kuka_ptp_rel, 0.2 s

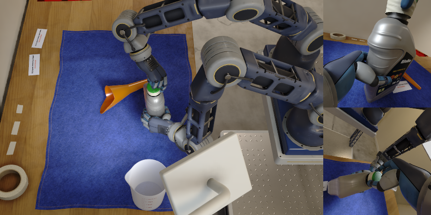R joints -24 47 -26 75 -136 -93 35, 685 24 248, -1 -1 -100, -72 70 0, 15, tips 13 22 104, 12 63 105, 5 37 55, -9 34 49. L joints -2 58 -12 123 -50 -79 81, 680 30 107, 10 -90 -43, -99 -11 1, 53, tips 18 -7 104, 17 -72 105, 3 -72 105, -11 -71 102. Torso joints 554. Camera 732 769 1250, -5 -55 -83, -100 2 5

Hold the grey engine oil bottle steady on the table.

R: PTP_REL {A1 0.01, A2 -0.04, A3 0.08, A4 -0.90, A5 -0.78, A6 -1.12, A7 -0.41}
R: GRIP(0.3)
L: GRIP(38.3)
